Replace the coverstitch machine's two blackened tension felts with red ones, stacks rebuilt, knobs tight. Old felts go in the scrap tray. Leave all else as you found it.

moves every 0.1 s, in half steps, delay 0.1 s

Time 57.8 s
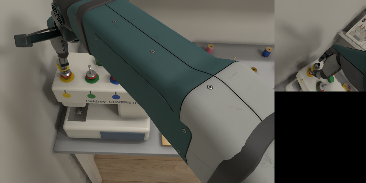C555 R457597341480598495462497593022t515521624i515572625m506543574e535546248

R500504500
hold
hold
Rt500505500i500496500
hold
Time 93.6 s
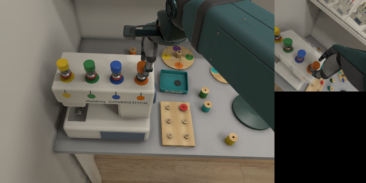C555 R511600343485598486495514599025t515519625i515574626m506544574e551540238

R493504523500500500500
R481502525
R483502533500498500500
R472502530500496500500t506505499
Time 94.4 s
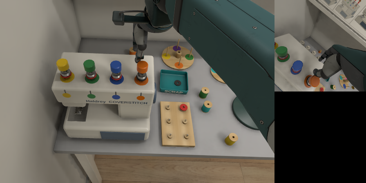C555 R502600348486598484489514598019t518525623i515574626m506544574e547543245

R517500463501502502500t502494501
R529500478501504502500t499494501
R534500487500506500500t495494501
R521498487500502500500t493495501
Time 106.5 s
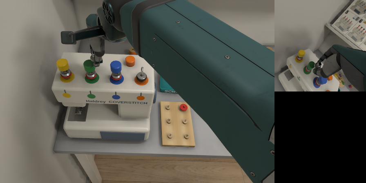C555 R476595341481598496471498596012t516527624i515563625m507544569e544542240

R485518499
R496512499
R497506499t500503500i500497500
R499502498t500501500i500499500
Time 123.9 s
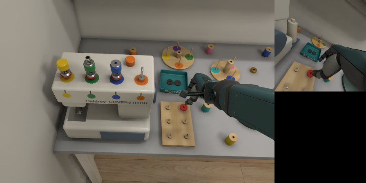C555 R550654351481598508524497597022t515521624i515573625m507544574e557545253

R504524492
R501514497
R502508499
hold
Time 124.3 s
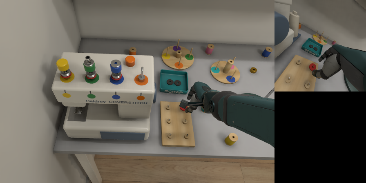C555 R551659349481598508524497597022t515521624i515573625m507544574e557546255

hold
R500500500
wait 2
R494506502
R490514503500498500500
R487522504
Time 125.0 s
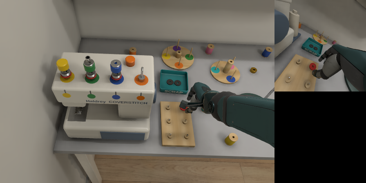C555 R550660349481598508524497597022t515521624i515573625m507544574e557547256

R489524504500498500500
R492520502500498500500
R496514501
R497508499
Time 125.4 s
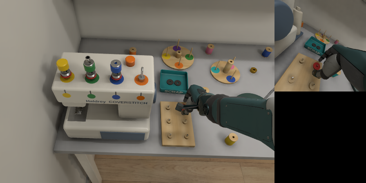C555 R549665350481598507523497597022t515521624i515573625m507544574e557549259

R498504501
hold
R500500500
Rt500504500i500495500
hold
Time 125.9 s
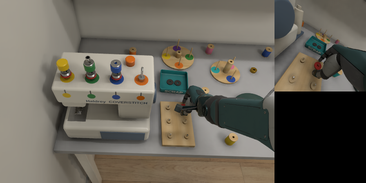C555 R548665350481598507523497597022t515521624i515573625m507544574e557549260

Rt500504500i500495500
Rt500504500i500495500
Ri500495500
Rt500503500i500495500
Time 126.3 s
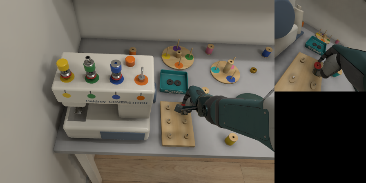C555 R548665350481598507523497597014t516526624i515567626m507544574e557549260

Rt500501500i500498499
Rt500505499i501494498m500500499
Rt500509498i501491497m500500497
Rt500510498
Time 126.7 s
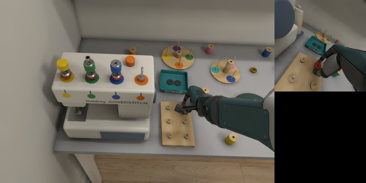C555 R548665350481598507523497597013t515526624i515565625m507544574e557549260

Rt500511498i501491498m500500497
Rt501511498m500500497
Ri502490498m500500497
Rt501509497m500500497
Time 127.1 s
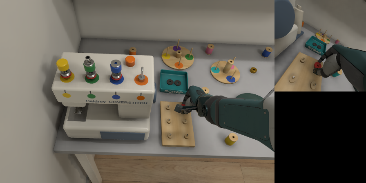C555 R548665350481598507523497597012t515527624i515565625m507544569e557549260

hold
R500498500m500500497
R500488500
R500470500t501510498m500500497
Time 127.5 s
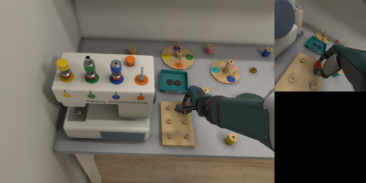C555 R548665350481598507523497597012t515527624i516564625m507544566e557548259

R496444499
R491422497500498500500m500501498
R484408495500496500500
R477402495500494500500
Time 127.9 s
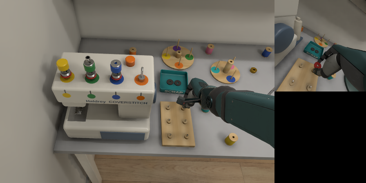C555 R547650349481598507521497598013t515527624i516564626m507545563e556544249

R473402494498494501500
R468402493498494501500
R464402493500492500500
R462404493500492500500
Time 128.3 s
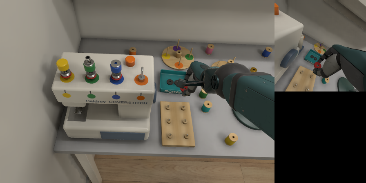C555 R541629348481598506517497599013t515527624i516565626m507545563e556540237

R460406492500492500500
R457408491498490501500
R452408488500490500500
R448412487500488500500
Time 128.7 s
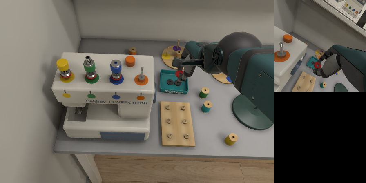C555 R532610346481598505510497599013t515527624i516565626m507545563e556538229

R441416485500486500500
R432426484498486501500
R422446481498484501500t503510498i501490497m500500499
R418470480500482500500
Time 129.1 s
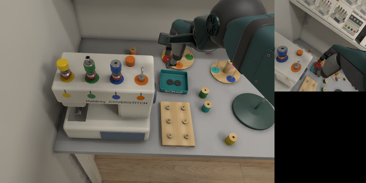C555 R519595343480598502500497600013t516527624i516565626m507545563e555538227

R427500481500484500500
R443522485501488502500
R465530490
R484524495t499510498
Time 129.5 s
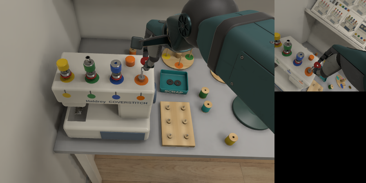C555 R508597340480598501491497600013t517527624i515564625m507545562e554538228

R493514498
R496508499500498500500
hold
hold
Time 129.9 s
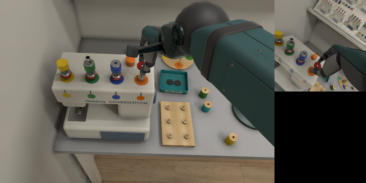C555 R507599340480598501490497599013t516527624i515564625m507545562e554538228

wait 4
R501502502
R501506502
R501510502
R502512499
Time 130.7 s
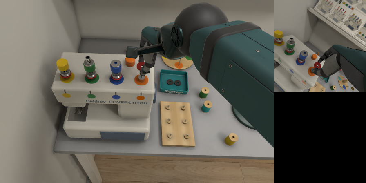C555 R507600340480598501490497599013t516527624i515564625m507545562e554538229

R502514499
R500522500
R500528500
R500532500
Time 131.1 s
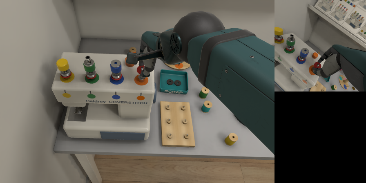C555 R507605340480598501490497599013t516527624i515564625m507545562e553539229

R500530500
R500522500
R500514500t501508498i501493498
Rt500503499i500498499
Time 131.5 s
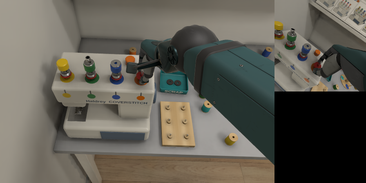C555 R507609340480598501490497599013t516526624i515564625m507545562e553539230

R501502502t500499500i500501500
Rt500497500i500503500
Rt500495500i500505500
Rt500494500i500507500m500499505
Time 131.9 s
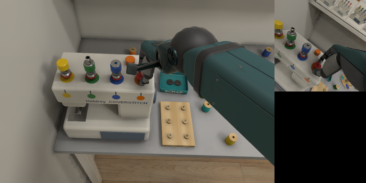C555 R507610340480598501490497599018t516524624i515568625m507545562e553539230

Rt500497500i500505500m500499506
Rt499499500m499500507
Rm499500506
Rm500500505
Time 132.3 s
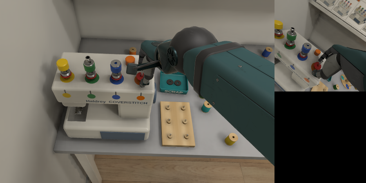C555 R507610340480598501490497599023t515521624i515573625m506544570e553539230

Rt500501500m500499504
Rm500500502
Rm500500501
R500498500m500500501
R500488500
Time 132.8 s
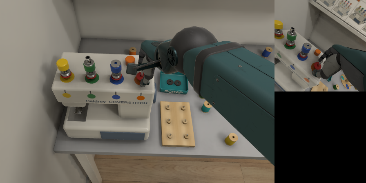C555 R507610340480598501490497599022t515521624i515573625m506543574e553539230

R500472500
R502452499
R497438499
R481440500500496500500
